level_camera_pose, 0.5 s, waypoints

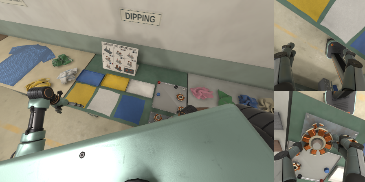R 297 753 142, 0 100 0, -99 0 -11, 71, tips 0 -46 145, 12 41 146, -12 41 146. L -478 641 209, 0 100 0, 97 0 23, 126, tips 0 75 145, 12 -74 147, -12 -74 147. Base. Camera 874, 0 88 48, 100 0 0
R574688286500600500401500489071t500500500i500500500m500500500 L380660302500600500597500523126t500500500i500500500m500500500 B500500500

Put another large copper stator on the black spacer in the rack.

R574691286500600500401500489056t500523497i500482497m500481497
